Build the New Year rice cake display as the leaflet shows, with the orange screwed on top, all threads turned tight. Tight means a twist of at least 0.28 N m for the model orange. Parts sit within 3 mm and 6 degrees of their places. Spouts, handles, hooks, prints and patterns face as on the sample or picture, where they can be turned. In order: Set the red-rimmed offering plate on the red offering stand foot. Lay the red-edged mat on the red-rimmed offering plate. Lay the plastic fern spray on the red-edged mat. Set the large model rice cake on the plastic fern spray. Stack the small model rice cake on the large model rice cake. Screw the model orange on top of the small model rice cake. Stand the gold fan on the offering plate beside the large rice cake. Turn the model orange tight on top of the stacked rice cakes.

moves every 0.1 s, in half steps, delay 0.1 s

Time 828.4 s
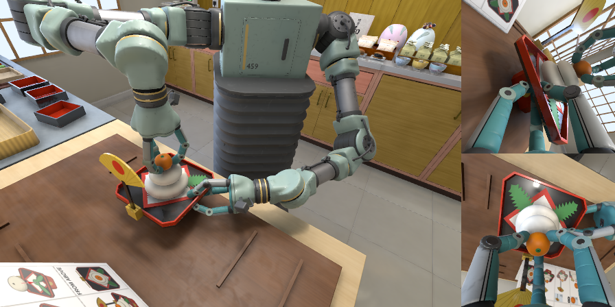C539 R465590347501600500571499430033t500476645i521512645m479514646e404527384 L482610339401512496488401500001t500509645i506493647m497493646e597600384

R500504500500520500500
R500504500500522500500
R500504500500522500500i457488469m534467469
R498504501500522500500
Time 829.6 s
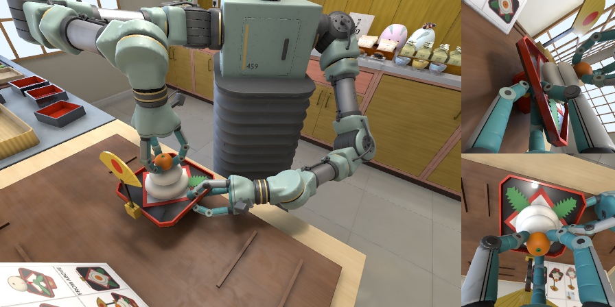C539 R465590347501600500561499421033t500476645i521511645m479514646e404526384 L481610338401512495488401499001t500509645i506493647m497493646e596600384

R501502502499496503500
R501506502499488503500
R500508500499482503500 L503496505500504500500m530523467
R498508501501480502500 L501496502500506500500
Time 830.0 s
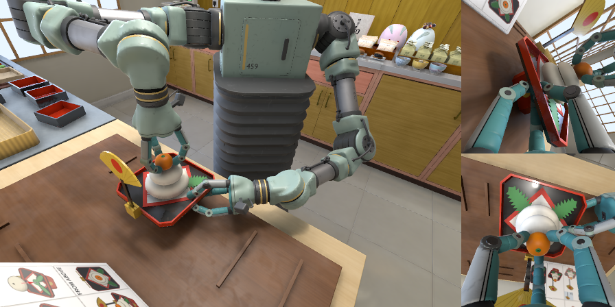C539 R465590348500600500563500423033t500476645i521512645m479514646e405526383 L481610338401512495488401499001t500509645i507493647m497493646e596600383

R497506499501484502500 L500496500500508500500
R497506499500488500500t501531482i458488470 L499496498500508500500
R497506499500492500500 L499496498500510500500
R498506501500494500500 L499496498500510500500
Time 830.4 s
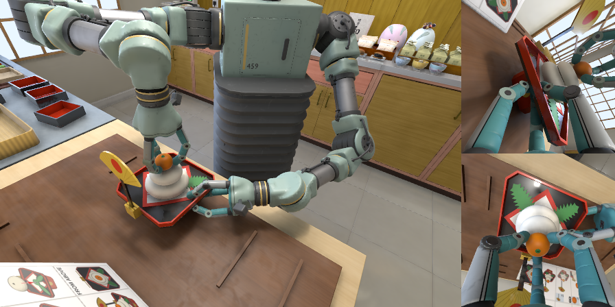C539 R465590348500600499572500430033t500476645i518514645m476512646e405526383 L481610338401512499488401500001t500509645i507493647m497493646e595599383

R498506501501494502500i460485470m537469468 L499496498500510500500
L498496497500510500500
R498506501502496499500 L498496497500510500500
R498506501502496499500i462483471m539472468 L498496497500510500500
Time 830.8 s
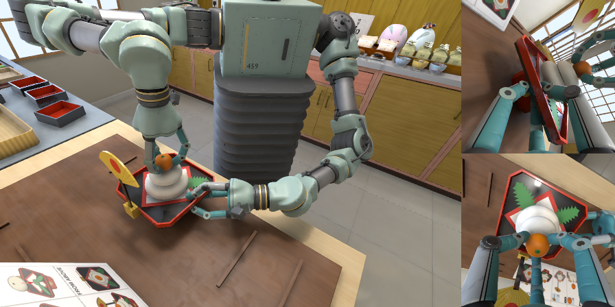C539 R465590348499600499575500434033t500476645i517516645m475510646e405527383 L481610337401512504488401500001t500509645i507493647m497493646e593598381

hold
Ri464481471m541473468
R498506501
Ri465480472m542475469
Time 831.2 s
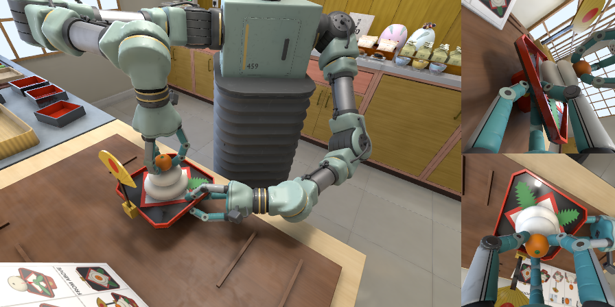C539 R465590347500600499577500436033t500477645i515516644m473509646e405527383 L481610337401512508488401501001t500509645i507493647m497493646e590597380

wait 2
R501498502500500500500i465479472m543476469
hold
Ri466478471m543477468
hold
R502496503500500500500
Rt499530482i466478471m544478468
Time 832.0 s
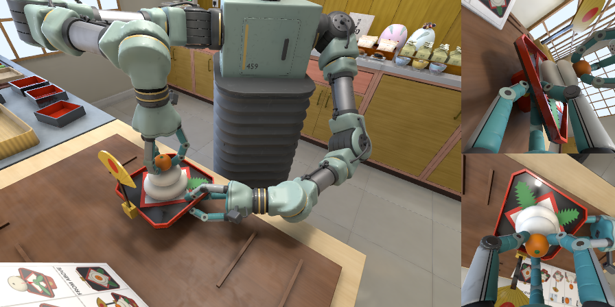C539 R465590347499600499577500436033t500477645i516515645m474510646e405527383 L480610337401512508488401501001t500509645i507493647m497493646e590597380

Li466523465
Li467523465m529523467
Rt499524488i473482481m536483479
Rt500508497i490493495m514493495
Rt500499500i500501500m500500501 Li466523465
Rt500498500i501501500m499500500
Rt500497500i502501500m498501500 Lm530523467
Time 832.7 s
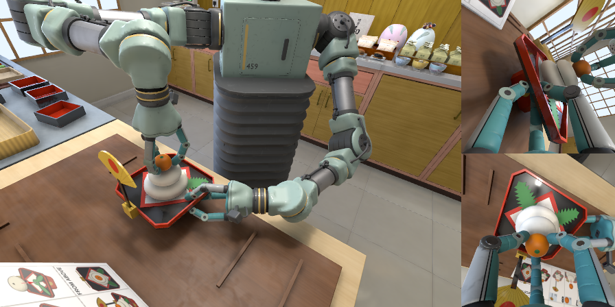C539 R465589347499600499577500436036t500475645i517515645m472511647e405526383 L480610337401512508488401501001t500508645i507493647m497493646e591597380

Rt500497500i503502500m498501500
Rt500494500i509502500m498504499
Rt500495501i509501501m499504500
Ri507500501m501504500
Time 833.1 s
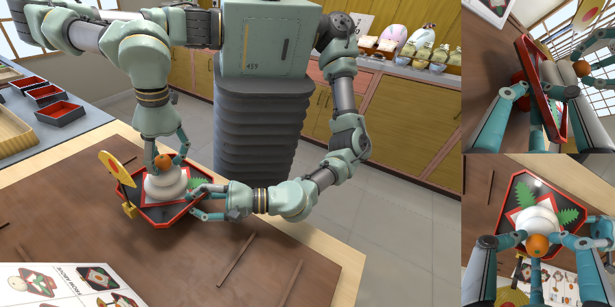C539 R465590347500600499577500436044t500471645i521517645m470513647e405527383 L480610337401512508488401501001t500508645i507493647m497493646e591597380

Rt500498501
hold
Ri501500500 Lt500473481
hold
R501496497
R498494494502502499500
